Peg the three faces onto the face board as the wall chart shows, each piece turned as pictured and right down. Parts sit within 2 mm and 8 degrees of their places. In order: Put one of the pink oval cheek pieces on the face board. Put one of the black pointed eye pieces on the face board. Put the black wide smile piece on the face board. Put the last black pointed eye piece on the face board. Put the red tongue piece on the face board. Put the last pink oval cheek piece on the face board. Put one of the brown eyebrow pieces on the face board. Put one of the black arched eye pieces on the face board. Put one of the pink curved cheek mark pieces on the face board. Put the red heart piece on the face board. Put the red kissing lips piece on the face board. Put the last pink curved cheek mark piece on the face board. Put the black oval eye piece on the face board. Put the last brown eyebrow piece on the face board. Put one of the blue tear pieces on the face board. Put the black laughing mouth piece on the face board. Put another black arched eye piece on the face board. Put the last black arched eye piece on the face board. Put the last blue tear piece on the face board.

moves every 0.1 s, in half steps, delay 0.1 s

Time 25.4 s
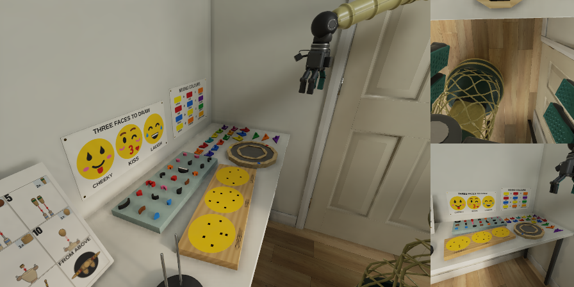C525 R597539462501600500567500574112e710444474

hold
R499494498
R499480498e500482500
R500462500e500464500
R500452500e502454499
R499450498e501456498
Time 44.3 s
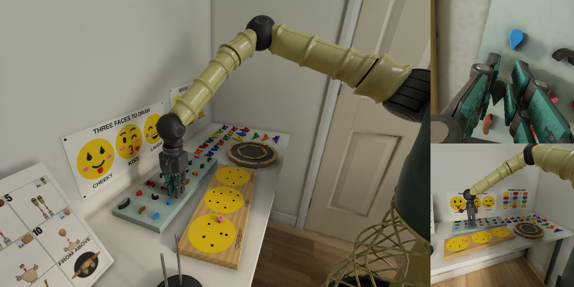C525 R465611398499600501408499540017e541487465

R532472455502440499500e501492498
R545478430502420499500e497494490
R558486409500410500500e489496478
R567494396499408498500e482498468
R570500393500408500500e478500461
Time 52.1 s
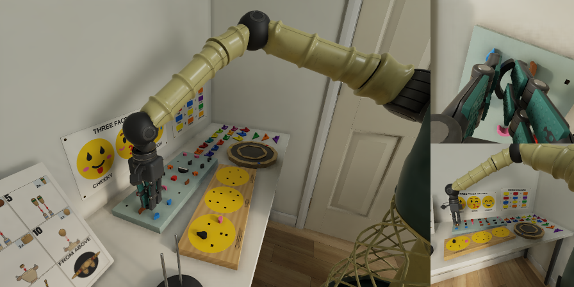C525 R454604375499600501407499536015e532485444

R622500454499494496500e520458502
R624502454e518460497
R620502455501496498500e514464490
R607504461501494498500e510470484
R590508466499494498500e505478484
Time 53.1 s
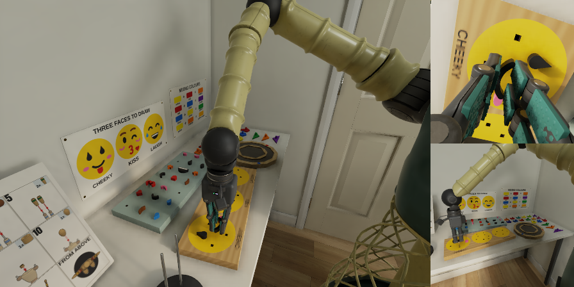C525 R502608357500600501404500529015e537470440

Re498502499
hold
hold
hold
R500502500501498502500
R499504498501498504500
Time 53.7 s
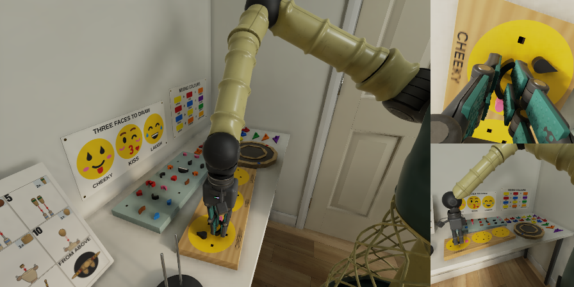C525 R502610357500600501404500529015e536471439

R499506498
R499506498
R500506500
R500508500
R501510498
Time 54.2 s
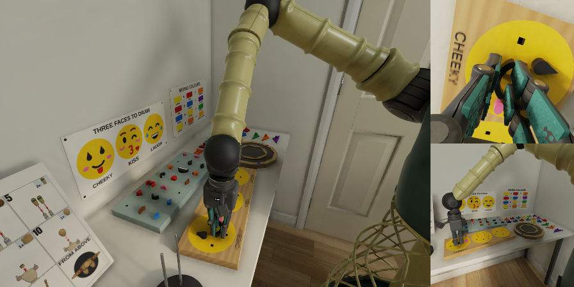C525 R502611357499600501404498528015e536471438

R501508498
R500506500
R500506500500500500500
hold
R500500500
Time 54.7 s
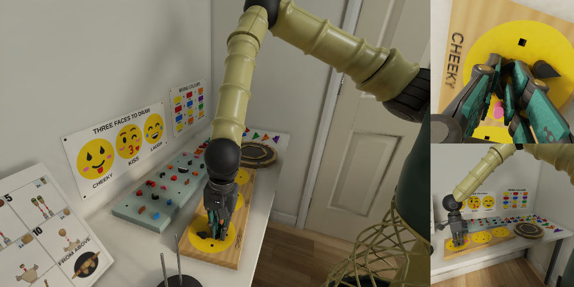C525 R502613357499600501404498528015e535472437

hold
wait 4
R502500499500500500510
R502500499500500500506
hold
hold
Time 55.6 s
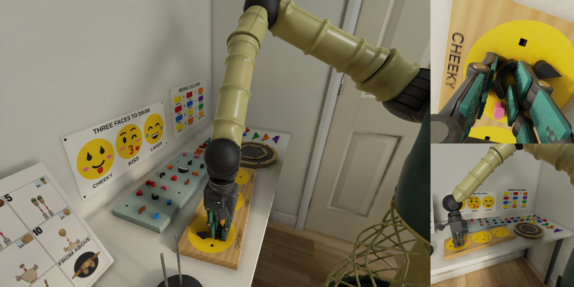C525 R502613357499600501404498528022e535472437

R499498498
R499488498
R500476500
R499470511500518500500
R492472523500542500506
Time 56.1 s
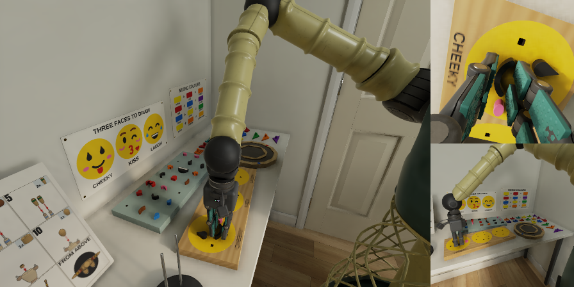C525 R502611357499600501404498528021e536471437

R485476548500564500500e523476527
R477478576500582500500e532474543
R472484599499594498500e536476550
R468490606499596498500e535480548
R466494609500596500500e532482544
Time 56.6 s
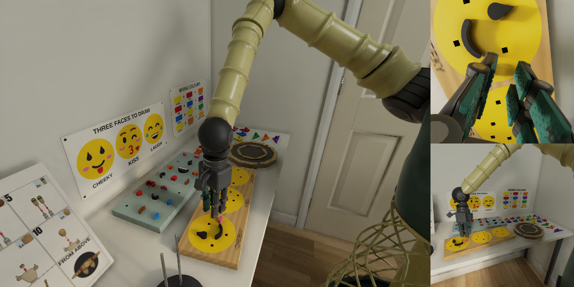C525 R497605373500600501440499580027e544464446

R467496611500594500500e531482541
R467496611500594500500e529484535
R467498611502596499500e527486527
R467498611502594499500e523488522
R466500609502594499500e520490519
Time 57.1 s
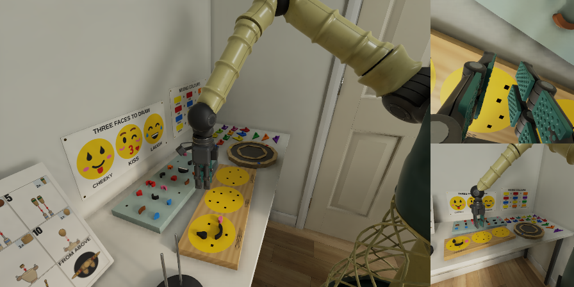C525 R488604406501600500534499594027e554459459

R467502611502594501500e515492514
R467504611502594501500
R466502609500594500500
R466504609500596500500e502502506
R470510601502596499500e496506499
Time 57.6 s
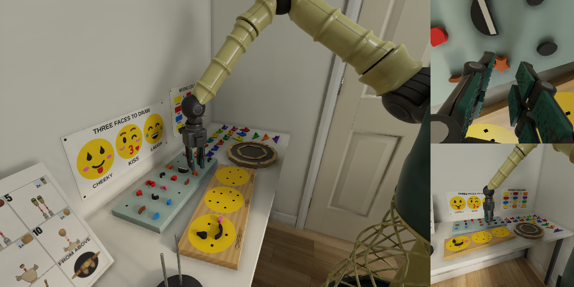C525 R479604436501600499594499533027e556459462

R474516587502594499500e488506487
R481518562502580501500e483506480
R487516540502560501500e483504480
R495512518502534501500e487504485
Re493500492
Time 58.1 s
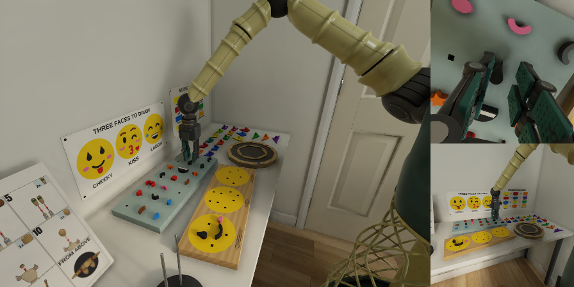C525 R473609455501600500592499462027e553461460

R500500500500502500500
R500496500500500500500
hold
R499508498
R501520498
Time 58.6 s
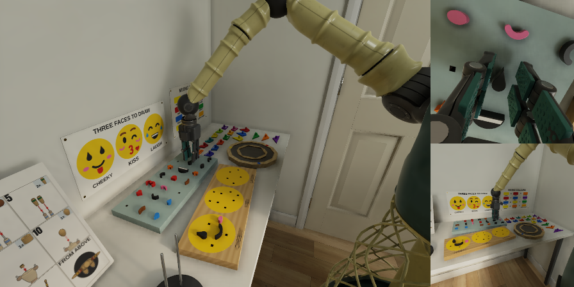C525 R473609455501600500591499459027e553461460

R500520500
R500510500501500502482
R502502499
hold
R499500498
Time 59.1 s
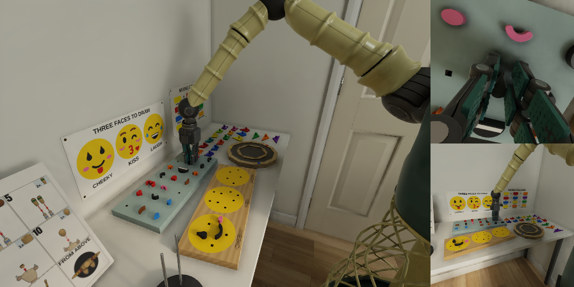C525 R473613455500600500591500460018e551463459

hold
R500490500
R502476499
R503468491500494500500
R504466480502484499500
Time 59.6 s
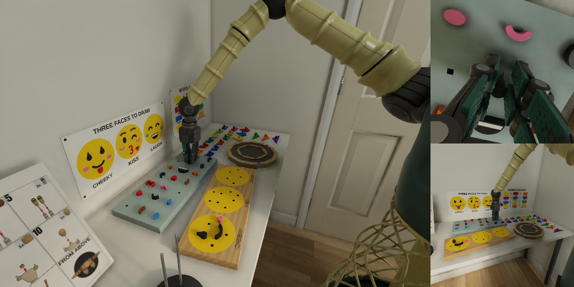C525 R473610455500600500592500460017e553460459

R508466458502468499500
R516470430499454498500e513480496
R519478406499446498500e507484489
R523490390500442500500e497486476
R524496382500442500500e490488467
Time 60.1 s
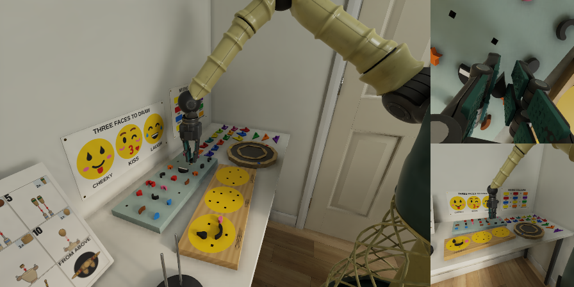C525 R476603441500600501600500491017e555455456

R524498382500444500500e488492466
R525498384498444499500
R524498382498444499500
R524500382500444500500e481500460
R524500380500444500500
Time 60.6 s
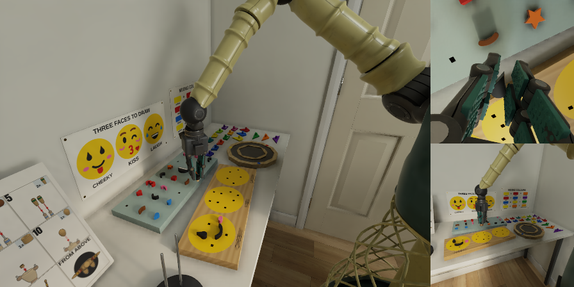C525 R482602409500600501590499544017e551453445

R524502382498444499500
R525502384498444499500e476510457
R522506395498442501500e476514461
R518508409500444500500e476518470
R513512433500452500500e479522479
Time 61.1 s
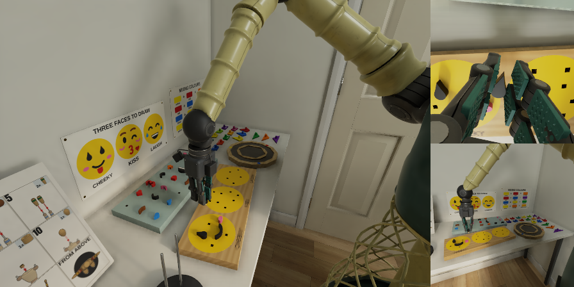C525 R489603378500600501555499584017e545454433

R510518457498464501500e481522487
R505522475498480499500
R503524489500492500500
R501520496500498500500
hold
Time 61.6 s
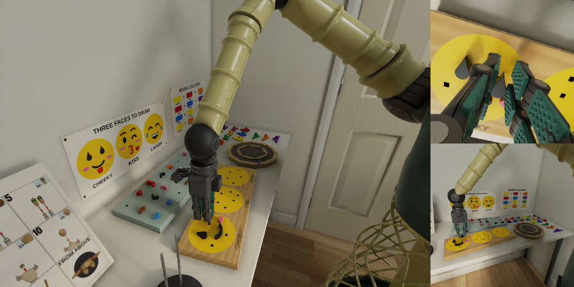C525 R491609367500600501529499596017e540460427

hold
hold
hold
hold
R501502502
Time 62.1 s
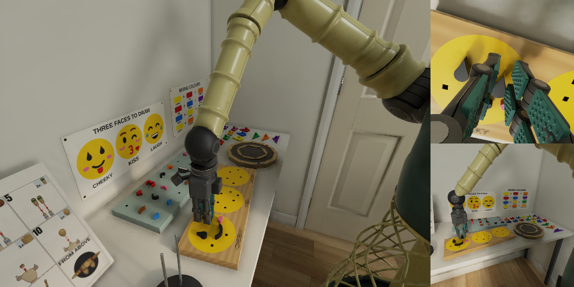C525 R491609367500600501529499596017e540460427

R501504502
R500506500499500502500
R500506500
R502508499500500500500
R502510499
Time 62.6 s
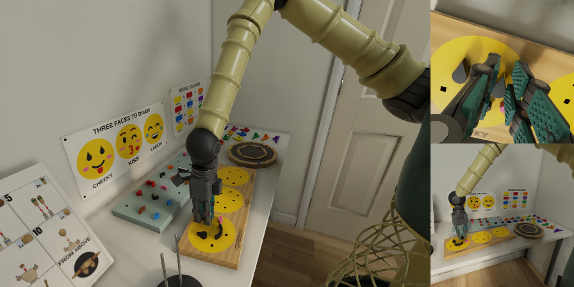C525 R491610367499600500529500596017e539460427

R500510500
R500508500
R500506500
R500504500
R500502500
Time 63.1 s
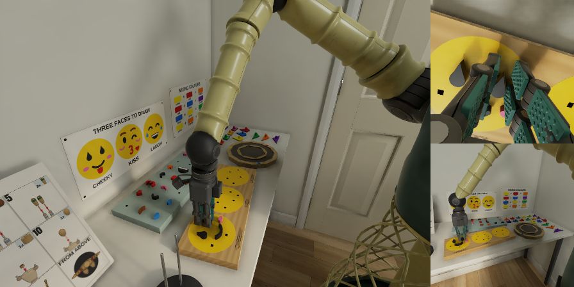C525 R491613367500600500529500596017e538461426

hold
hold
R502502499500500500510
R502502499500500500506
R500500500
hold
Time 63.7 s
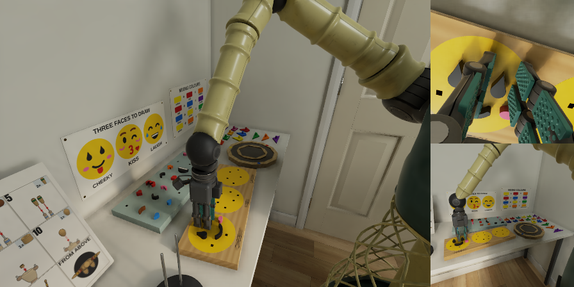C525 R491613367500600500529500596023e538462426

R500494500
R500482500
R499472502500506500500
R492472515500522500500e514482510
R483478534500540500506e515484514
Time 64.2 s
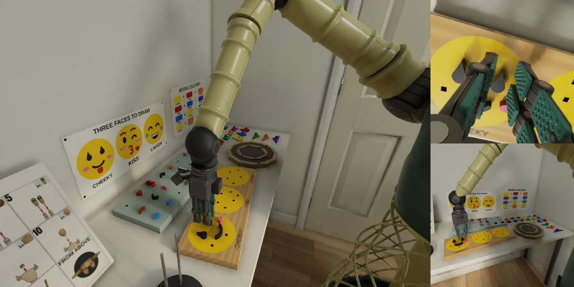C525 R490608368500600500536500593023e540459428

R469482562500558500500e517486522
R457486586502570499500e515490527
R449492599500574500500e511496530
R446498604500574500500e507502531
R445502607500572500500e504508528
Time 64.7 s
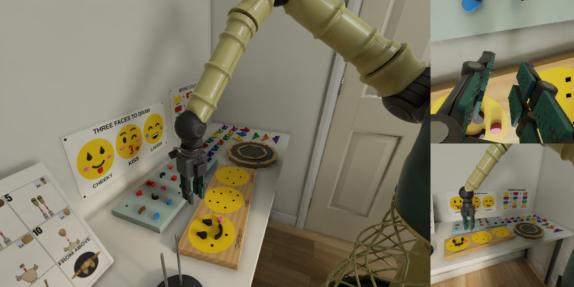C525 R480606388500600500580500560029e544456433

R445500607500572500500e503508524
R445500607502574499500e500512521
R447500602502572499500e496514516
R454506589502572499500e494514506
R461510572501568502500e491514497
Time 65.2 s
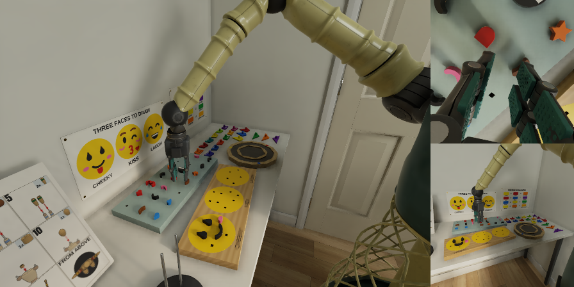C525 R465606419501600500599499489029e544461441

R473514550501556502500e489512491
R486512529502538501500e488510489
R495508512502518501500e493504490
hold
hold
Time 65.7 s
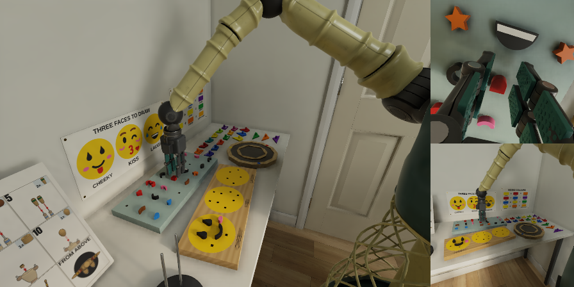C525 R461609427500600500591500459029e542463440

hold
hold
R499512498
R499524498
R501522498499500498500
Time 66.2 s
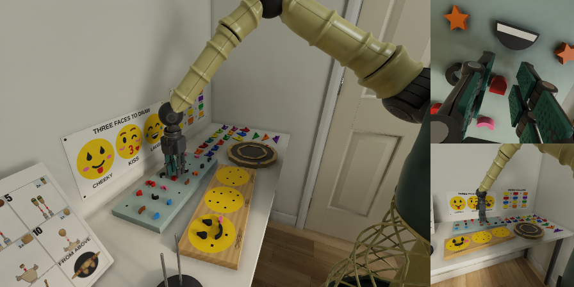C525 R461611427500600501591500460029e540464439

R502510499499500498482
hold
hold
R499500498
R499498498
R500486500
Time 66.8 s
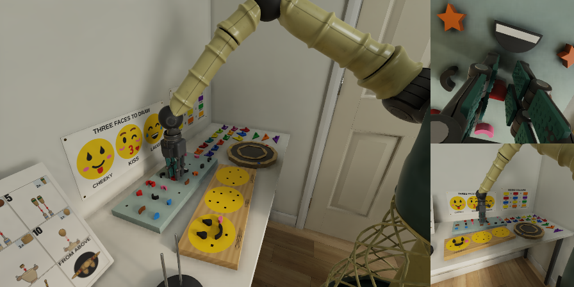C525 R461613426501600500591499460019e540465439

R501474498501498502500
R505466494501484502500
R509466489500464500500
R518470476500436500500e521488535
R526476463500412500500e522494544
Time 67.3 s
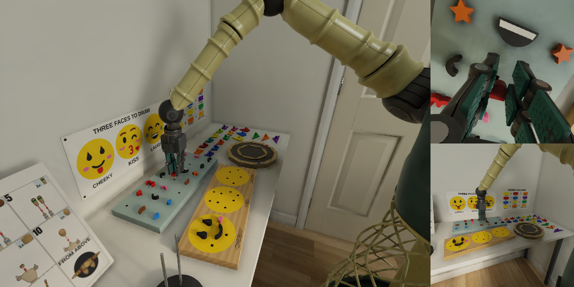C525 R461606425500600500596500472019e543461441

R533484452500402500500e518498538
R538492447500402500500e514504533
R539496442500402500500e509508531
R539498444500402500500e507510531
R537498445500402500500e504514528
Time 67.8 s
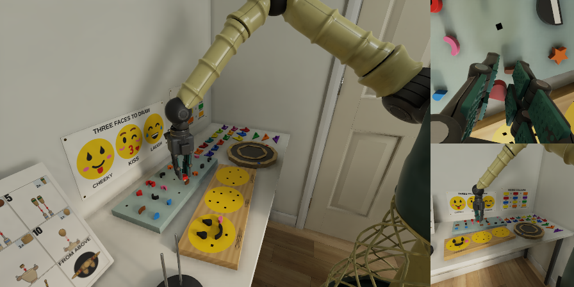C525 R470603413500600501582500557019e548461450

R539498444500400500500e504516528
R539498442499400498500e504516526
R539498444499402498500e500518521
R539500444500402500500e497520518
R539500444500402500500e496520516
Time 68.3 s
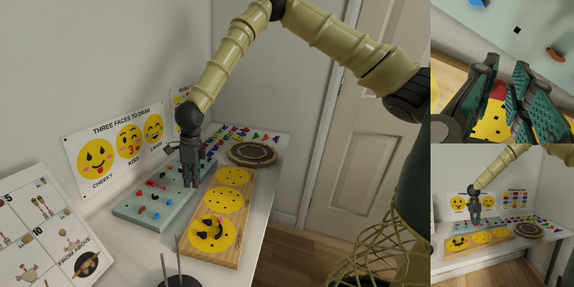C525 R482603396500600500494500600019e548465457

R541498443500400500500e493520512
R539500444500400500500e492520509
R539500444499400498500e489522504
R539500444499402498500e487520500
R539500444500402500500e486518496
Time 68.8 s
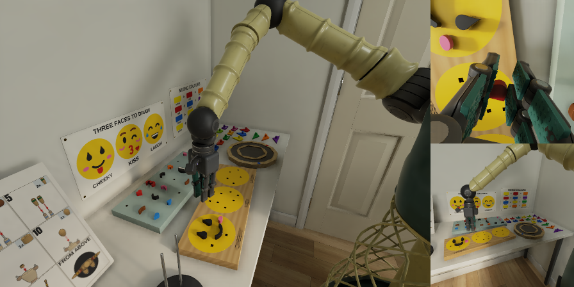C525 R492603381500600500416500554019e546471458

R539502444498400501500e485518492
R539502444498400501500e486516488
R539502444500402500500e483516484
R539502444500402500500e482518481
R539502444500400500500e481518479
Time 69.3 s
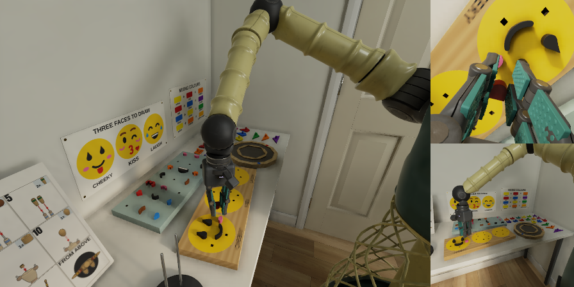C525 R503603366500600500406500465019e541475454

R533504452500400500500e482518481
R529506460500404500500e483520484
R520514471500422500500e484522488
R511518482500444500500
R505522490499470498500
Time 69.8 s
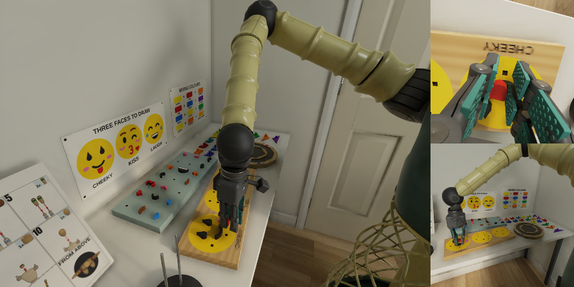C525 R510605355500600501463501407019e537480450

R503524495
R502516499
hold
hold
hold
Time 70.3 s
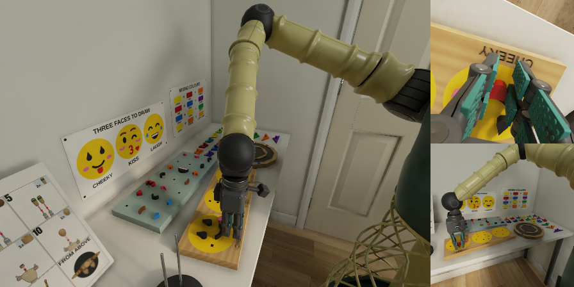C525 R511609354501600501471501404019e535481449

hold
R500502500
R502504499
R502506499
R500506500
R500508500
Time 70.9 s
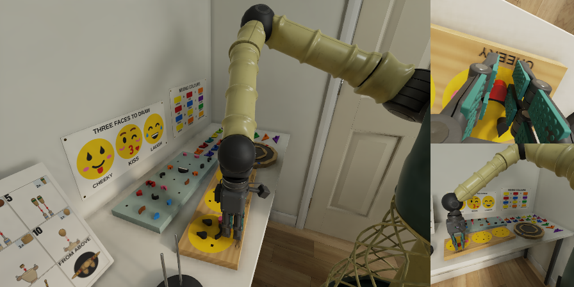C525 R511611354501600501471501404019e535482448

R500508500
R500508500
R500508500
R500506500
R500504500
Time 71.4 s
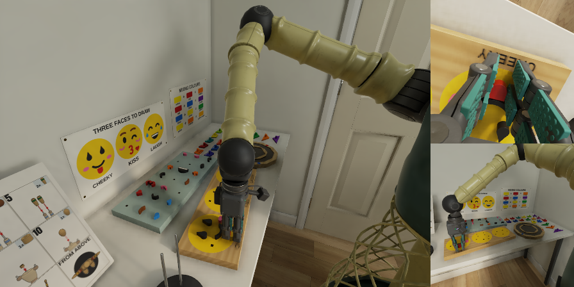C525 R511613354501600501471501404019e534483448

R502502499
hold
hold
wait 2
R500500500500500500510
R500500500500500500506
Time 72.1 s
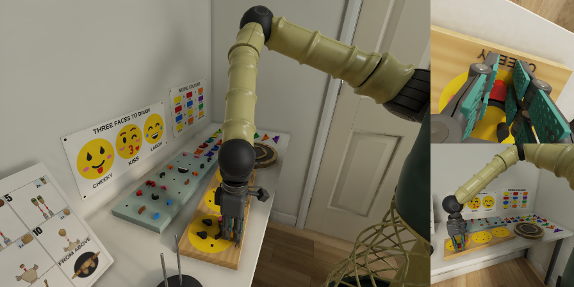C525 R511613354501600501471501404019e534483447

hold
hold
R499498498
R499486498e503500510
R501472502
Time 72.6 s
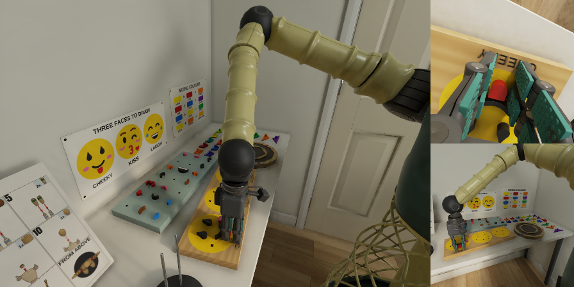C525 R511613354501600501471501404026e534483447

R496470516
R488472531500502500497
R476476560
R466478588500502500500e541504579
R460482608500504500500e550512594
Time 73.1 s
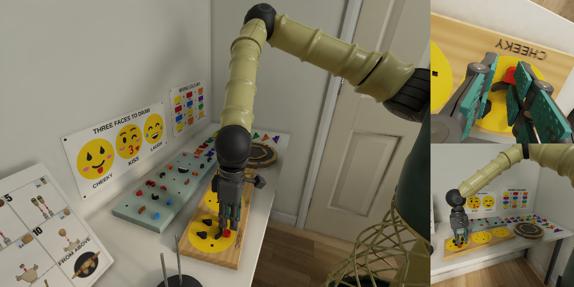C525 R507605364501600500470500405023e542481461

R456488616e551516591
R454490617502504499500e550516583
R456492616e551518577
R456494616501504502500e551520570
R456496616e548522563
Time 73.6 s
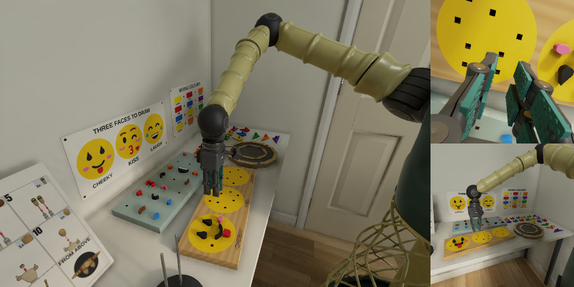C525 R495602395501600500467500406023e556486484

R456498616502502499500e545524557
R454500617502504499500e540526550
R454500617e539526545
R456502616502504501500e535526539
R454506617e529526533
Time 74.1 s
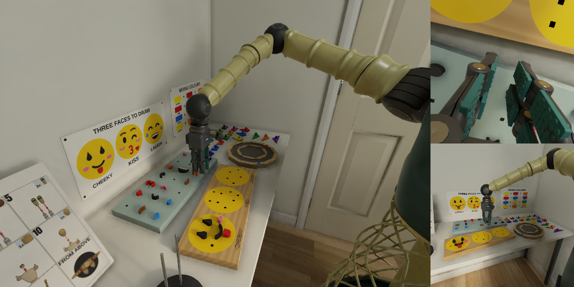C525 R484602427501600499464500407023e568493498

R454506617502502501500e525522528
R456508616502502501500e520524523
R457510613502504501500e514524519
R460516600502504501500e505522511
R465518584502504501500
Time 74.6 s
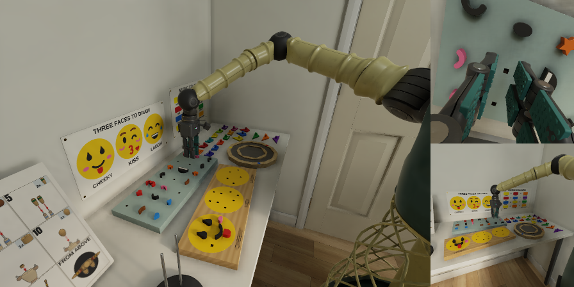C525 R473604456501600500462500408023e572499503

R476520558
R486518536
R494510514
R499504502
hold
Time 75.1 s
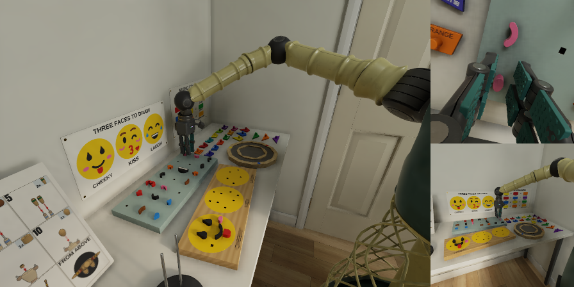C525 R467609470500600500460501408023e572502504

R501498498500502500500
hold
R500500500
R500512500
R502522499
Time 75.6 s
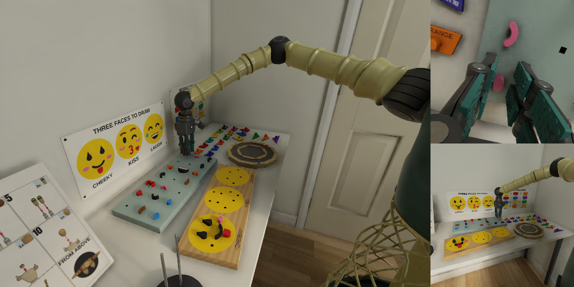C525 R467610471500600500459501409023e571502503

R501518498
R501506498500500500485
R501500498
hold
hold
